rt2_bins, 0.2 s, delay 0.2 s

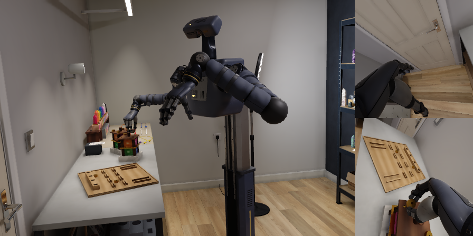R 171 -709 209, 1 1 -100, 89 45 2, 18, tips 15 30 124, 24 63 125, 6 63 125, -10 42 56, -22 42 51. L 457 320 436, 0 0 -100, -100 0 0, 96, tips 15 12 123, 21 -106 124, 4 -106 125, -13 -107 122, -28 -104 102. Base. Camera 1071 1307 625, -52 -84 -16, -84 54 -6

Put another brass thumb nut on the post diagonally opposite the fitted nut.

0 128 128 120 130 127 128 248 128 128 128 128 128 128 128 128 128 128 128 128 128 128 128 128 128 128 128 128 128 0 128 128 128 128 128 128 128 128 128 128 128 128 128 128 128 128 128 128
